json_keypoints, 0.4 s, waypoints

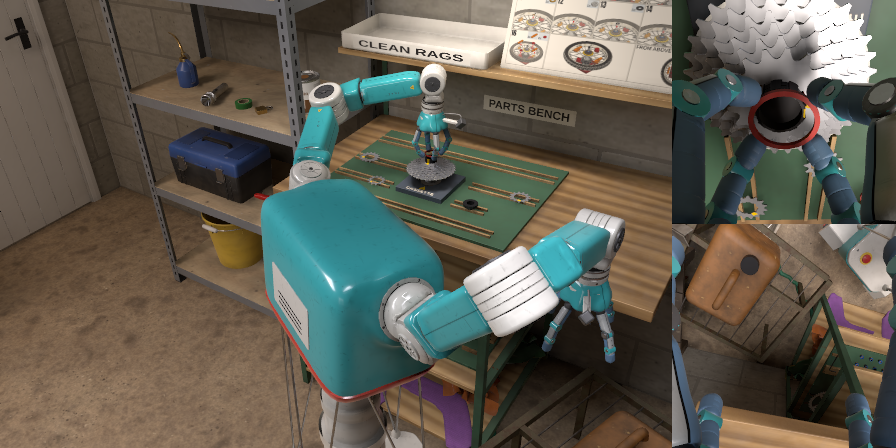R 295 -384 1002, 0 0 -100, 0 100 0, 126, tips 0 -73 123, 72 0 123, 0 72 123, -72 0 123. L 477 378 985, -2 0 -100, -30 -96 1, 38, tips 0 27 123, 26 0 123, 0 -25 123, -26 0 123. Base. Camera -417 -983 1824, 33 77 -55, 90 -44 -7
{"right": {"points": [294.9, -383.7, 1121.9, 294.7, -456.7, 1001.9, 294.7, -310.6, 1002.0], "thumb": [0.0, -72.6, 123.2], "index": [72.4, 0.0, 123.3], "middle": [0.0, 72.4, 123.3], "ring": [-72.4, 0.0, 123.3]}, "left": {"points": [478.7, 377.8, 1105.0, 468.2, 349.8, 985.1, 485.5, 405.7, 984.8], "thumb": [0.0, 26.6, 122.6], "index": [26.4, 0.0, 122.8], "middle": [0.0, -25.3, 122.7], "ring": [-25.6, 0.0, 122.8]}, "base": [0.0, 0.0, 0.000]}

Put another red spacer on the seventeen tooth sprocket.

{"right": {"points": [294.5, -382.7, 1121.9, 294.5, -455.7, 1001.9, 294.4, -309.6, 1001.9], "index": [72.3, 0.0, 123.3], "ring": [-72.3, 0.0, 123.3]}, "left": {"points": [480.0, 378.0, 1103.0, 473.0, 357.5, 982.9, 486.1, 399.8, 983.1], "thumb": [0.0, 25.2, 122.1], "index": [24.1, 0.0, 122.9], "middle": [0.0, -23.3, 122.7], "ring": [-23.2, 0.0, 121.6]}, "base": [1.0, 0.0, 0.000]}
